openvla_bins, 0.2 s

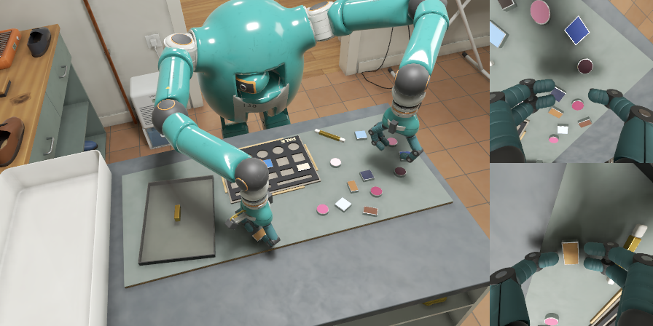R 38 182 993, 10 67 73, -63 -53 57, 31, tips 0 -25 129, 12 24 131, -12 24 131. L 394 -28 1041, 10 67 73, 67 50 -55, 42, tips 0 30 130, 12 -28 130, -12 -28 130. Base. Camera 877, -10 -67 -74

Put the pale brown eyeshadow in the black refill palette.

129 133 134 127 126 126 16 128 134 128 128 122 128 128 122 128 128 128 128 128 128 128 85 128 128 128 128 128 128 128 128 128 128 128 128
